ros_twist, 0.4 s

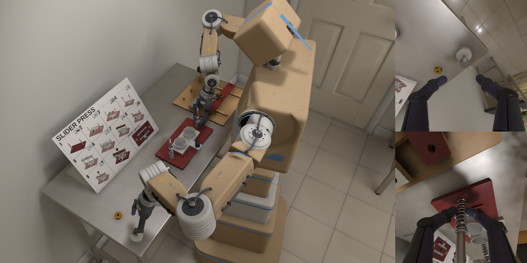R 307 -89 45, 20 23 -95, -76 65 0, 14, tips 0 -15 146, 0 16 146. L 367 488 97, 37 20 -91, -49 87 0, 56, tips 0 37 146, 0 -36 147. Base. Camera 3 922 1200, 19 -62 -76, -96 -29 0

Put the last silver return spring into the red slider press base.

right_twist: {linear: {x: -0.002, y: -0.002, z: 0.014}, angular: {x: 0.00, y: 0.00, z: 0.00}}
right_gripper: {position: 0.027}
right_thumb: {thumb_x: 0.000, thumb_y: -0.038, thumb_z: 0.007}
right_index: {index_x: 0.000, index_y: 0.043, index_z: 0.009}
left_twist: {linear: {x: 0.000, y: 0.000, z: 0.000}, angular: {x: 0.00, y: 0.00, z: 0.00}}
left_gripper: {position: 0.056}
left_thumb: {thumb_x: 0.000, thumb_y: 0.000, thumb_z: 0.000}
left_index: {index_x: 0.000, index_y: 0.000, index_z: 0.000}
cmd_vel: {linear: {x: 0.000, y: 0.000}, angular: {z: 0.000}}
